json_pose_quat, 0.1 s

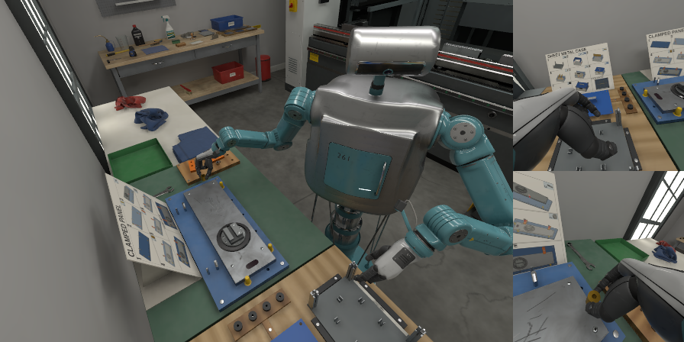R 262 -600 78, 40 2 -92, 5 -100 0, 9, tips 15 30 124, 16 62 125, 6 45 63. L 441 114 173, -10 -49 -87, -98 19 1, 37, tips 15 -11 124, 15 -82 126, 6 -44 74. Base. Camera 868 83 828, -64 -42 -65, -50 86 -7
{"right": {"position": [0.262, -0.600, 0.078], "rotation": [0.005, -0.979, -0.023, -0.203], "gripper": 0.009, "thumb": [0.015, 0.030, 0.124], "index": [0.016, 0.062, 0.125], "middle": [0.006, 0.045, 0.063]}, "left": {"position": [0.441, 0.114, 0.173], "rotation": [0.200, 0.617, -0.744, 0.162], "gripper": 0.037, "thumb": [0.015, -0.011, 0.124], "index": [0.015, -0.082, 0.126], "middle": [0.006, -0.044, 0.074]}, "base": [0.000, 0.000, 0.000]}

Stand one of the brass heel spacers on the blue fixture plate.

{"right": {"position": [0.312, -0.558, 0.083], "rotation": [0.009, -0.979, -0.026, -0.204], "gripper": 0.000, "thumb": [0.017, 0.045, 0.119], "index": [0.018, 0.047, 0.120]}, "left": {"position": [0.441, 0.114, 0.172], "rotation": [0.201, 0.617, -0.744, 0.162], "index": [0.016, -0.081, 0.126], "middle": [0.006, -0.044, 0.075]}}
